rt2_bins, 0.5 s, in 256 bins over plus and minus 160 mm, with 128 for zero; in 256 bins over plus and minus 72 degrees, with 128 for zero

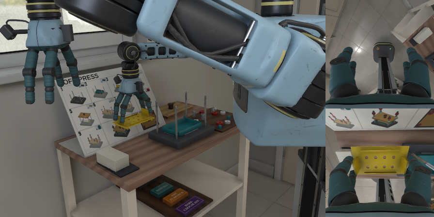R 438 -361 139, 0 0 -100, -62 -79 0, 112, tips 19 -64 131, 19 67 130, -19 67 130, -19 -65 131. L 495 87 347, 0 0 -100, 0 -100 0, 112, tips 19 66 131, 19 -66 131, -19 -66 131, -19 66 131. Base. Camera 214 658 489, 11 -95 -31, -99 -10 -3

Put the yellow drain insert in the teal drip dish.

0 85 95 179 129 128 127 26 128 128 128 128 128 128 128 128 128 128 128 128 128 128 128 128 128 128 0 128 128 128 128 128 128 128 128 128 128 128 128 128 128 128
